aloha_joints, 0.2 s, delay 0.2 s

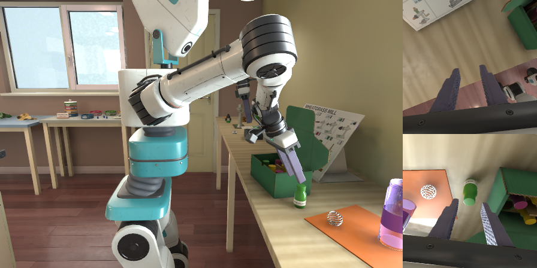R joints 119 39 -126 124 -110 57 83, 483 -151 115, 46 6 -88, -12 99 0, 45. L joints 120 69 -106 110 99 -87 23, 453 329 211, 20 -6 -98, -30 -95 0, 39. Torso joints 383. Base. Camera 135 -845 420, 6 97 -23, 100 -6 0
[2.101, 1.202, -1.855, 1.924, 1.734, -1.515, 0.406, 0.31, 2.076, 0.686, -2.197, 2.161, -1.929, 1.001, 1.457, 0.36, 0.383, 0.000, 0.000, 0.000]

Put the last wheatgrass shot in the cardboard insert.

[2.100, 1.203, -1.856, 1.924, 1.733, -1.514, 0.405, 0.31, 1.922, 0.656, -2.180, 2.060, -2.043, 0.974, 1.462, 0.36, 0.383, 0.000, 0.000, 0.000]
